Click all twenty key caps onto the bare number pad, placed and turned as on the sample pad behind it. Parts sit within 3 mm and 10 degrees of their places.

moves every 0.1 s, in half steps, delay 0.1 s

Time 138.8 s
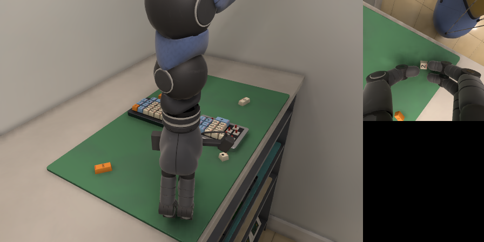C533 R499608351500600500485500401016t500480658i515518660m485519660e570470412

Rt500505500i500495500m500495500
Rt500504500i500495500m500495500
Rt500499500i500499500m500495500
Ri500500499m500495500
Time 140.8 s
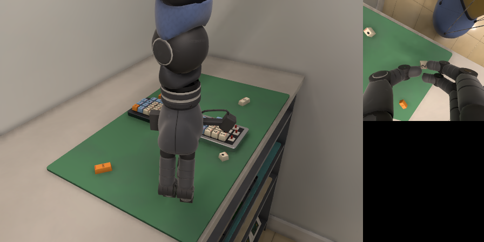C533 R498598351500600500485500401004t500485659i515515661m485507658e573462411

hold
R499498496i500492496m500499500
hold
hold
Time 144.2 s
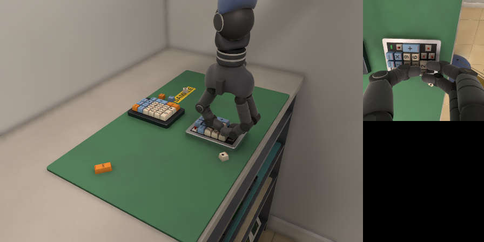C533 R525602400500600500583500445004t500484659i515514661m485506658e614458419

Rt500498499i500503500m500502500
R499498497t500496499i500504500m500504500
Rt500495500i500505500m500505500
Rt500497500i500503500m500509501
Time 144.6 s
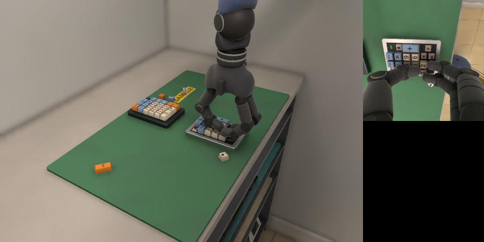C533 R525603400500600500583500445009t500481659i515517661m485509658e614458419

Rt500499500i500501500m500508502
hold
Ri500499499m500503501
R499496497t500499500i500501499m500504500
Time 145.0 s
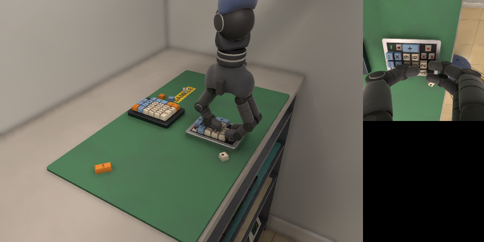C533 R525603400500600500583500445017t500479659i515519661m485517660e614458419

R499490497m500503500
R499484496
R501486496t500499500i500501500
hold
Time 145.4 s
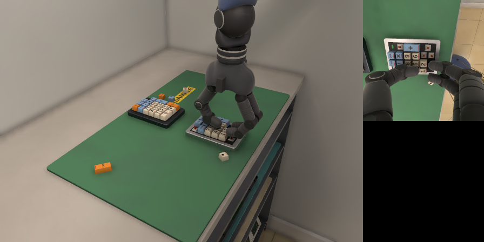C533 R525601400500600500583500445019t500479659i515520660m485520660e614457419

R499498497
hold
R501498496
R516500495496500494500
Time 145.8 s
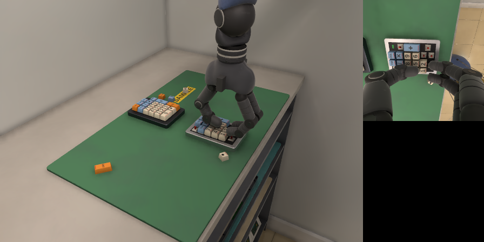C533 R525601400500600500583500445020t500478658i515520660m485520660e614457418

R530502493491500489500
R521508494494500492500
R508514496
R501514498
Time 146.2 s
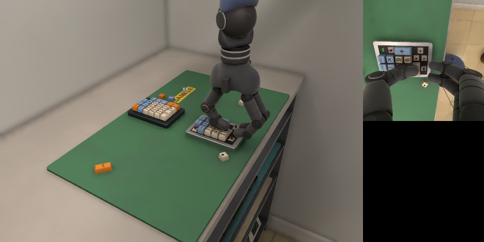C533 R529602399505600496583493445020t500478658i515520660m485520660e615457419

R501516498
Rt500499502
Rt500498503
Rt500498504
Rt500498505
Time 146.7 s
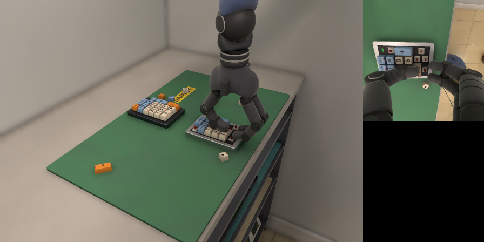C533 R529603399505600497583494445019t500479656i515520660m485520660e615459419

R504506495
R504488495502500501500t500497506e507492498
R502472501503498505500t500497506e521480494
R489470528504492506500t500498502
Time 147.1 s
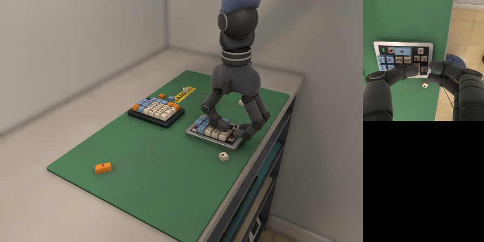C533 R529602399503600498584496445021t500477660i515520660m485520660e615458419

R474480559504486506500t500501498e515518505
R459490587503478503500e506538513
R453498604500474500500t500501498e482526509
R450498612500474500500e463510503
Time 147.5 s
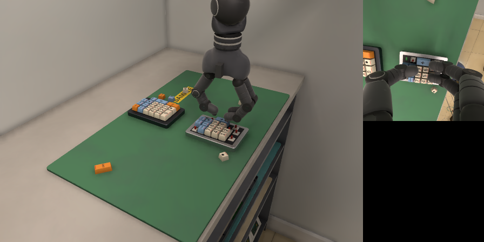C533 R523598415500600499590500457020t500478660i515520660m485520660e618459419

R448498611502472501500e462526506
R451496610504472501500e459542510
R453498611502474501500e448530504
R450498612502472501500
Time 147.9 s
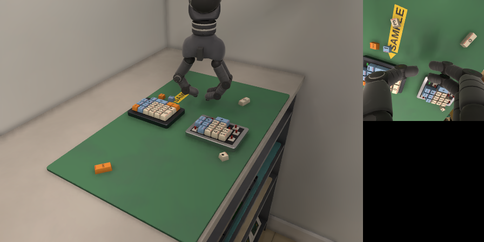C533 R512598440500600499597499477020t500478659i515520660m485520660e609464420

R450498608504472501500e435536500
R460506584504480501500e449546502
R475516557504486501500e460538501
R487510527
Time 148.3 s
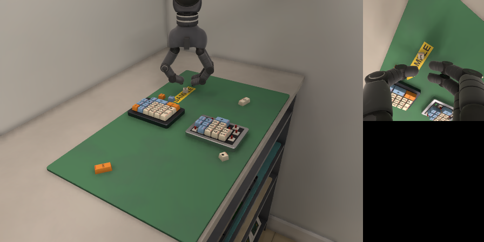C533 R502601463500600498600500496020t500478659i515520660m485520660e594472420

hold
hold
hold
R499516496500498500500
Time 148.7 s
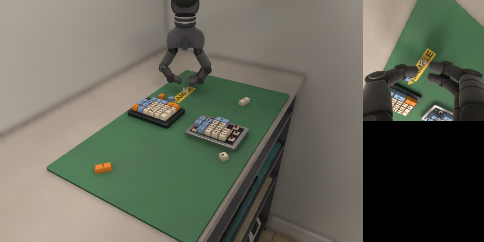C533 R501601464500600500600500496020t500478659i515520660m485520660e593472420

R499534496t500502499i500499500m500499500
R499532496i500498500m500498500
R499518497502500501500m500499500
R499504497t500503498i500497499m500498499
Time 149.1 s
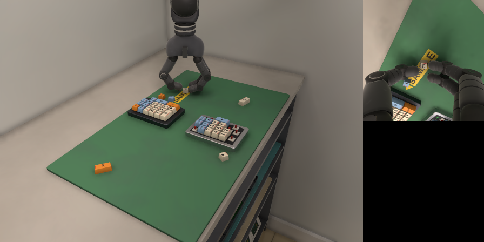C533 R501607464500600499600500497018t500479658i515519660m485519660e592476421

Rt500501500i500499500m500499500
Rt500502499i500498499m500498499
Rt500502502i500497501m500497501
Rt500504501i500496501m500496501
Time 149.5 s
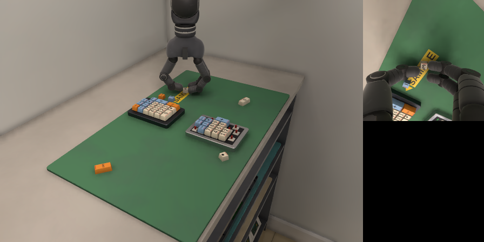C533 R501608464500600500600500497014t500481657i515517659m485518659e593476421

Ri500496501m500496501
Rt500504500i500495500m500495500
Rt500499500i500499500m500495500
Rm500495500
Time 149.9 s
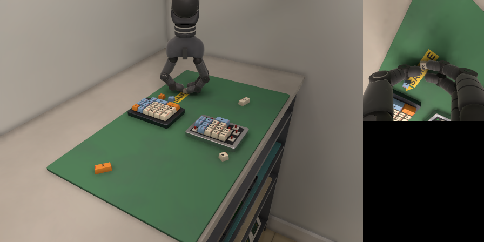C533 R501607464500600500600500497008t500484659i515515661m485513660e593476421

Rm500495500
Rt500502499i500497499m500500499
Rt500504498i500496498m500500499
hold
R499496496t500505498i500495498m500499499
